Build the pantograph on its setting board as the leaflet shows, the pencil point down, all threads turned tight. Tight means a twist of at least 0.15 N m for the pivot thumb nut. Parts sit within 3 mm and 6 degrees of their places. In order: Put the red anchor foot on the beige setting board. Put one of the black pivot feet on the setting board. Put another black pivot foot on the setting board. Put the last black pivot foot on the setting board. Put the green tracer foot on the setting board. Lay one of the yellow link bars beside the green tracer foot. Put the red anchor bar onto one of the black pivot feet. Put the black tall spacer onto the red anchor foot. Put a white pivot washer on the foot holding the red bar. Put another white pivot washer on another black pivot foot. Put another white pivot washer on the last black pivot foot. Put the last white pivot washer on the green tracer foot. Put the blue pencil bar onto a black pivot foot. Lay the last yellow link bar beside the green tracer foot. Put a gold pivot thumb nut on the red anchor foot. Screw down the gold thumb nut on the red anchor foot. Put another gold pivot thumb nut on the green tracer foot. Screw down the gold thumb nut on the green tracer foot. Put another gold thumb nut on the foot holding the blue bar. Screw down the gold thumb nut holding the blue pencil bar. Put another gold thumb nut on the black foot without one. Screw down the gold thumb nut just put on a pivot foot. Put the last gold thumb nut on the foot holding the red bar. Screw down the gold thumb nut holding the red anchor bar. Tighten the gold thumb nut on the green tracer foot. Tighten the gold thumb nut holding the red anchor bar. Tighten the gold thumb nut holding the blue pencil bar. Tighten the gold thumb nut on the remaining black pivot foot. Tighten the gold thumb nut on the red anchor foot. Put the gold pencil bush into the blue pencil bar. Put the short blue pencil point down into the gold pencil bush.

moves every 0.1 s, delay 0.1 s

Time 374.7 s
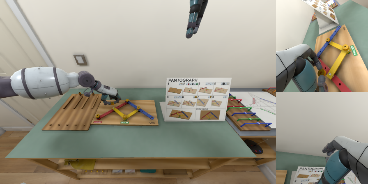C539 R552509359500600499545500589119t521486652i530630654m506630655e626498272 L453626369497600501406498466009t525463633i527424635m508444578e342543296

L499502499
L499500499500500500500
hold
L501500500
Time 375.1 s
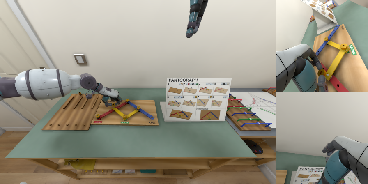C539 R552509359500600500545500589119t521486652i530630654m506630655e626498272 L453627369498600501406499467009t525463633i527424635m508444578e343543297

L500500496500500499500
L500501491501500498500
L499503491501500498500
L499505495
